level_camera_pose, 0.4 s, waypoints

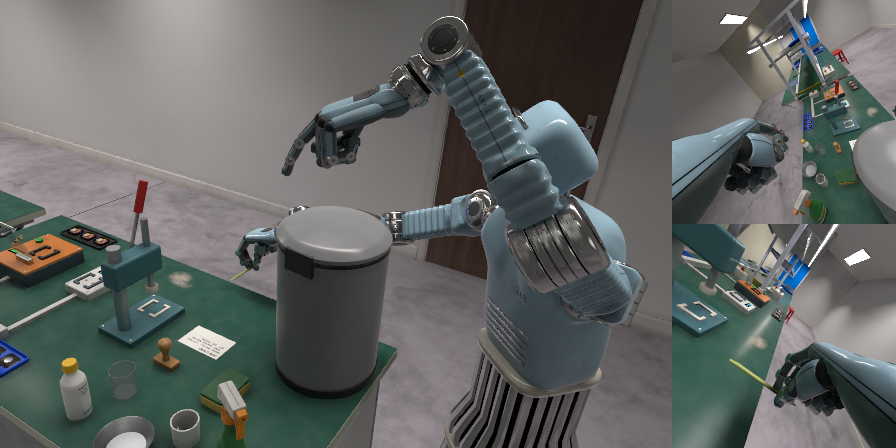R -192 748 1252, 0 100 0, -81 0 59, 1, tips 16 80 126, 26 96 127, 6 98 127, -10 63 58, -22 62 51. L 14 265 739, 7 100 4, 100 -7 -6, 0, tips 34 -119 86, 32 -167 127, 6 -63 69, -9 -58 63, -21 -58 57. Camera 840, 3 43 90, 100 -6 0
R452687563500600500419500559001t500500500i500500500m500500500r500500500l500500500 L504566435507600504600493494000t500500500i500500500m500500500r500500500l500500500

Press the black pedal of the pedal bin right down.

R450673560500600500408500538000t501508498i499494498m500495499r499501500l501500500 L521584435517598506593486466000i500500499m500501500r500500501
